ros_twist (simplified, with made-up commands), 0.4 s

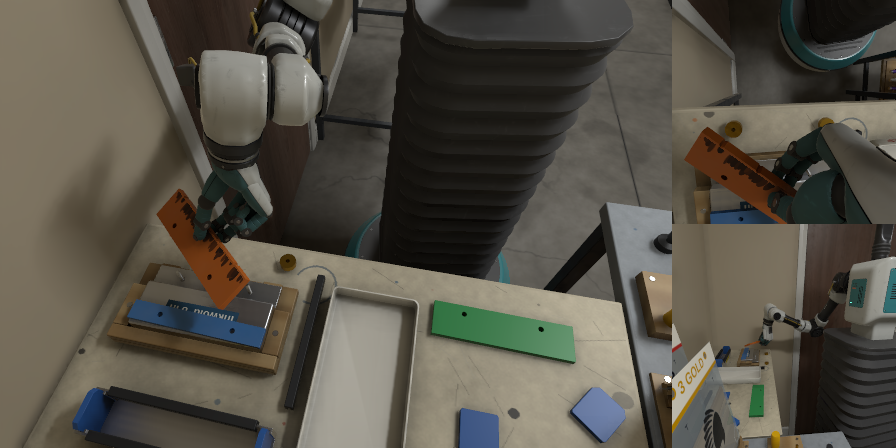R 396 -446 123, 53 -57 -63, -41 48 -78, 4, tips 16 37 124, 24 57 124, 7 56 124, -10 42 56, -22 42 51. Base. Camera 709 -241 610, -57 -5 -82, -6 100 -2

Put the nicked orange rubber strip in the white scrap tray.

twist: {linear: {x: 0.000, y: 0.000, z: 0.005}, angular: {x: 0.03, y: 0.06, z: -0.11}}
gripper: {position: 0.000}
thumb: {thumb_x: 0.000, thumb_y: 0.000, thumb_z: 0.000}
index: {index_x: 0.000, index_y: 0.000, index_z: 0.000}
middle: {middle_x: 0.000, middle_y: 0.000, middle_z: 0.000}
ring: {ring_x: 0.000, ring_y: 0.000, ring_z: 0.000}
little: {little_x: 0.000, little_y: 0.000, little_z: 0.000}
cmd_vel: {linear: {x: 0.000, y: 0.000}, angular: {z: 0.000}}
